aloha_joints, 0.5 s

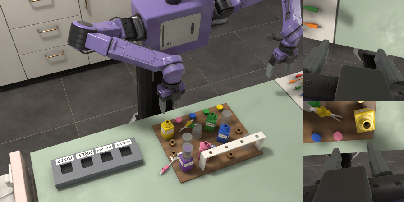R joints 138 49 49 119 -38 -91 78, 431 -196 988, 0 0 -100, 7 -100 0, 54. L joints 152 70 31 117 -42 -101 67, 432 339 981, 0 0 -100, 0 -100 0, 94. Torso joints 711. Base. Camera 1214 -629 1971, -62 28 -73, 41 91 0
[2.659, 1.213, 0.548, 2.040, -0.727, -1.762, 1.175, 1.00, 2.403, 0.855, 0.860, 2.071, -0.658, -1.581, 1.363, 0.57, 0.711, 0.000, 0.000, 0.000]

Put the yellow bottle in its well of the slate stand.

[2.658, 1.212, 0.548, 2.039, -0.727, -1.761, 1.175, 1.00, 2.379, 0.855, 0.852, 1.991, -0.658, -1.598, 1.297, 0.57, 0.711, 0.000, 0.000, 0.000]
